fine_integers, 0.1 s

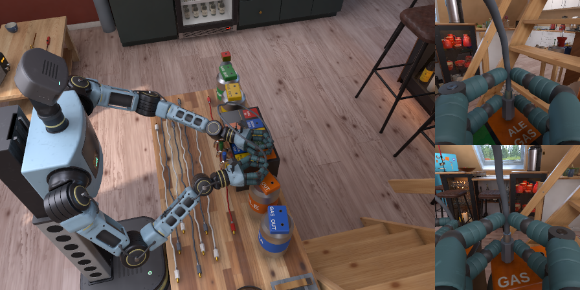R 671 -153 252, 99 10 1, 10 -99 0, 2, tips 18 -10 129, 19 8 129, -19 13 130, -19 -13 130. L 731 -42 214, 82 -57 0, -57 -82 0, 2, tips 19 10 129, 19 -8 129, -19 -12 130, -19 14 130. Base. Camera 399 -797 1206, 11 63 -77, 98 -21 -3
67138,-15284,25195,-21621,-1097,-21738,155,1849,-987,12936,1857,788,12919,-1857,1266,13030,-1857,-1341,13018,73062,-4161,21409,18720,-5867,18750,169,1852,986,12929,1857,-804,12871,-1857,-1186,12994,-1857,1400,13015,0,0,0

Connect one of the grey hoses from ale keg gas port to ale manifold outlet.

67728,-15438,23241,-21955,-1058,-21459,0,1858,1224,11629,1857,-2461,10643,-1857,-2332,10628,-1857,2260,10619,73447,-4117,19453,18928,-5844,18536,0,1855,-1458,11410,1857,2627,10290,-1857,2612,10195,-1857,-2568,10124,-13,7,-1
